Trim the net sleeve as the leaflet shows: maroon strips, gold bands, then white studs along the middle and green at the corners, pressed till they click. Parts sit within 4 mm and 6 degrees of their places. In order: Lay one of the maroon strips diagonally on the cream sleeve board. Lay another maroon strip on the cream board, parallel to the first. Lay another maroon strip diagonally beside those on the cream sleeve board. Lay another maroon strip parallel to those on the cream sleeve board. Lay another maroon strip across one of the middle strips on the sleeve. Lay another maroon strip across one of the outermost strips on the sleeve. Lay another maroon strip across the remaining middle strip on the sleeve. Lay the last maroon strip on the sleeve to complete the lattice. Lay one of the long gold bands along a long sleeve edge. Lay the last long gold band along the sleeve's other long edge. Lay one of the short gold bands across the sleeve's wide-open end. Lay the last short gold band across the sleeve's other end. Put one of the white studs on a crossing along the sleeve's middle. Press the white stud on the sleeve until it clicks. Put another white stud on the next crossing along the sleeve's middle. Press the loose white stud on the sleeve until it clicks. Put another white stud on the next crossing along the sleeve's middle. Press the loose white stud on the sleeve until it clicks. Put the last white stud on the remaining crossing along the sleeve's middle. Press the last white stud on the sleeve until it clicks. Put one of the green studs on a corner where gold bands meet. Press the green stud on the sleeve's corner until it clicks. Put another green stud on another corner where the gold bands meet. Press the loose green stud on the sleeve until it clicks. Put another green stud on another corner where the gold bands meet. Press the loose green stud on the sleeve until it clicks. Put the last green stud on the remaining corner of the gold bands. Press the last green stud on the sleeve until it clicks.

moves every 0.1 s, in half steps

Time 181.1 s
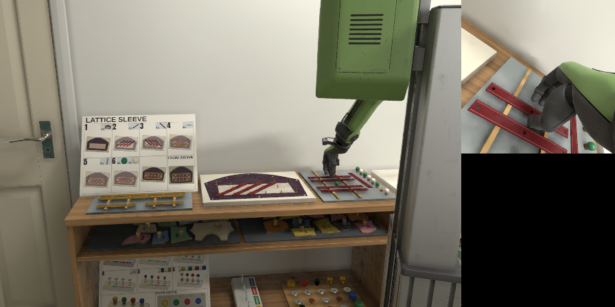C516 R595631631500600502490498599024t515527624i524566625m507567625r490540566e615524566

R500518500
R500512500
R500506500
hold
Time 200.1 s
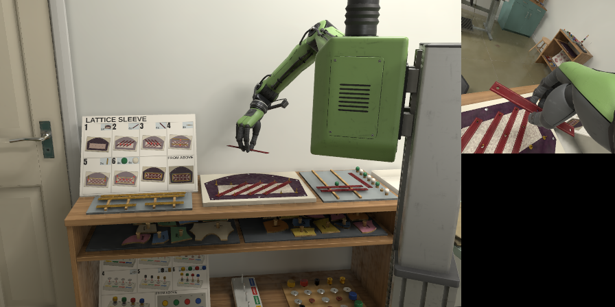C516 R514595595492599490435487425015t515531625i524560626m506561626r490540563e573504587

R497548500e500546500
R497550500e500546500
R499548501e500546500
R500548500e500546500
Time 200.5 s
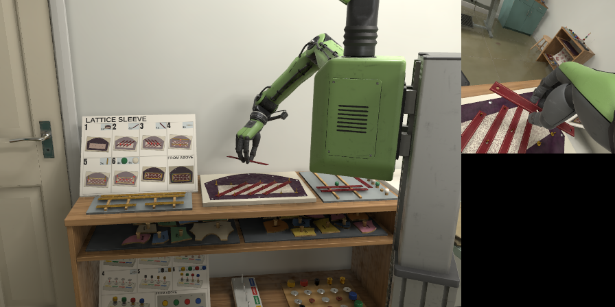C516 R513605595492599490435488425015t515531625i524560626m506561626r490540563e573514587

R499548501e500546500
R499546501e500546500
R497546500e500546500
R497542500e500544500
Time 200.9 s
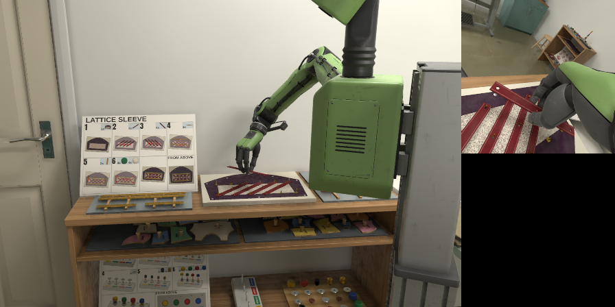C516 R514615595492599490435487425015t515531625i524560626m506561626r490540563e573524587

R497536500e500544500
R499526501e500532500
R500514500e500518500
hold
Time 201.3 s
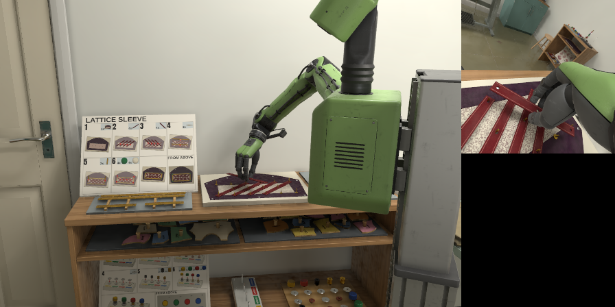C516 R513621595492599489435487425015t515531625i524560626m506561626r490540563e572530587

hold
R501502499
hold
hold
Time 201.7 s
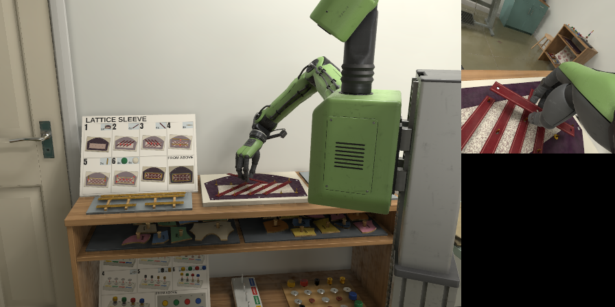C516 R513621595492599489435487425015t515531625i524560626m506561626r490540563e573530587

R503510500
R507518499503500500500
R506524500506500498500
R504522499507500496500
